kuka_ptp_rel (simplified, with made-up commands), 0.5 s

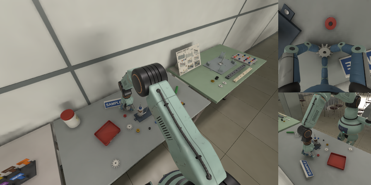R joints -8 55 77 -1 42 -24, 574 80 9, -1 0 -100, 85 53 -1, 34, tips 0 -25 133, 22 12 133, -21 12 133. Torso joints 291. Base. Camera 47 182 755, 65 -24 -73, -35 -94 0

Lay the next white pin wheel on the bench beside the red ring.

PTP_REL {A1 0.09, A2 1.07, A3 -0.46, A4 0.01, A5 -0.62, A6 -0.08}
GRIP(38.6)
SET_thumb({thumb_x 0.0, thumb_y -10.0, thumb_z 2.3})
SET_index({index_x 10.4, index_y 6.4, index_z 3.1})
SET_middle({middle_x -11.3, middle_y 6.5, middle_z 3.2})
